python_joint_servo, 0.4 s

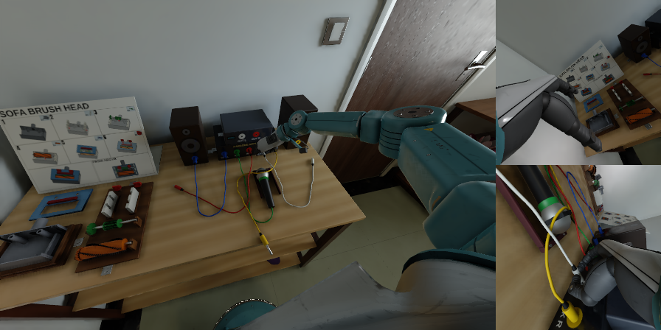R joints 88 50 -103 68 133 -35 -100, 626 -301 32, 43 -6 -90, 14 99 0, 2, tips 18 35 106, 19 57 108, 7 45 63. L joints 102 73 -39 114 88 -109 36, 418 379 418, 0 0 -100, -100 0 0, 96, tips 15 12 123, 21 -106 124, 4 -106 125. Torso joints 257. Base. Head -23 47. Camera 162 -31 531, 63 -27 -73, -39 -92 0
right.servo_j([1.535, 0.865, -1.802, 1.187, 2.315, -0.611, -1.737])
right.gripper.move(0.002)
right.move_thumb(0.018, 0.035, 0.106)
right.move_index(0.019, 0.057, 0.108)
right.move_middle(0.007, 0.045, 0.063)
left.servo_j([1.776, 1.279, -0.684, 1.982, 1.532, -1.905, 0.620])
left.gripper.move(0.096)
left.move_thumb(0.015, 0.012, 0.123)
left.move_index(0.021, -0.106, 0.124)
left.move_middle(0.004, -0.106, 0.125)
torso.move(0.257)
base.move(0.000, 0.000, 0.000)
head.move(-0.405, 0.821)

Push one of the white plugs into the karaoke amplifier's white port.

right.servo_j([1.526, 0.843, -1.785, 1.142, 2.323, -0.632, -1.754])
right.gripper.move(0.000)
right.move_thumb(0.018, 0.039, 0.104)
right.move_index(0.019, 0.054, 0.106)
head.move(-0.402, 0.820)
